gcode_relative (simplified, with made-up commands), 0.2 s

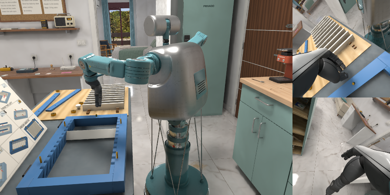R 261 -394 795, -8 0 -100, 100 0 -8, 96, tips 15 -12 123, 21 106 124, 4 106 125. L 238 453 971, -19 24 -95, -57 76 31, 13, tips 15 -32 124, 21 -61 126, 4 -61 125. Base. Camera -499 1140 1340, 52 -79 -33, -84 -54 -2

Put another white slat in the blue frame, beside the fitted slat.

T2 G91 G1 X25.4 Y-38.0 Z5.3 A-5.1 B-4.5 C0.2 S13.4
